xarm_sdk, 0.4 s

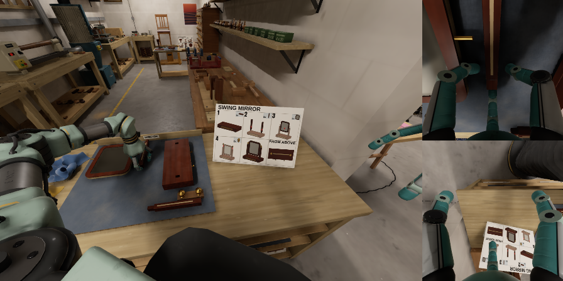R 439 -293 354, 0 0 -100, 0 100 0, 142, tips 0 -82 147, 71 41 147, -71 41 147. L 444 544 28, 0 0 -100, 87 -49 0, 52, tips 0 34 147, 30 -17 147, -29 -17 147. Base. Head 21 40. Camera 105 32 603, 71 28 -65, 36 -93 0
right.set_servo_cartesian([439.4, -293.3, 354.5, -179.8, 0.0, 179.9])
right.set_gripper_position(850)
right.move_thumb(0.0, -81.8, 146.7)
right.move_index(70.7, 40.8, 146.7)
right.move_middle(-70.8, 40.7, 146.7)
left.set_servo_cartesian([444.5, 543.8, 28.5, 179.9, 0.0, 60.5])
left.set_gripper_position(311)
left.move_thumb(0.0, 34.3, 146.8)
left.move_index(29.7, -16.9, 146.7)
left.move_middle(-29.2, -16.7, 146.9)
base.move(0.0, 0.0, 0.0)
head.move(21.2, 40.1)

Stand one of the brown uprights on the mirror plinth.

right.set_servo_cartesian([439.5, -293.3, 354.5, -179.9, 0.0, 179.9])
right.move_index(70.7, 40.7, 146.8)
left.set_servo_cartesian([444.6, 544.2, 27.8, 179.8, 0.0, 60.4])
left.set_gripper_position(189)
left.move_thumb(0.0, 15.7, 145.5)
left.move_index(16.3, -9.3, 144.3)
left.move_middle(-29.5, -16.8, 147.0)
base.move(-0.1, 0.0, 0.0)
